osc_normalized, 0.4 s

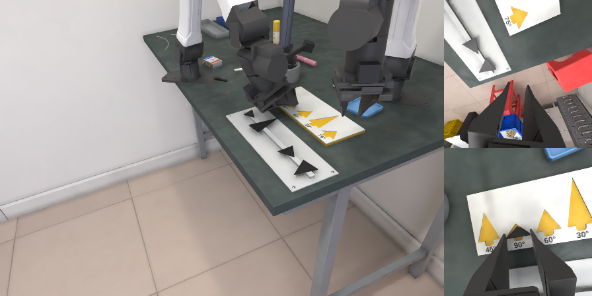R 183 61 31, -30 30 -90, 71 71 0, 39. L 368 210 125, 12 5 -99, -20 98 2, 27. Camera 918 199 446, -72 -34 -61, -37 92 -9

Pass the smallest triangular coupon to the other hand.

[-0.006, 0.001, -0.008, 0.010, -0.005, -0.016, -0.03, 0.000, 0.000, 0.000, 0.000, 0.000, 0.000, 0.27]
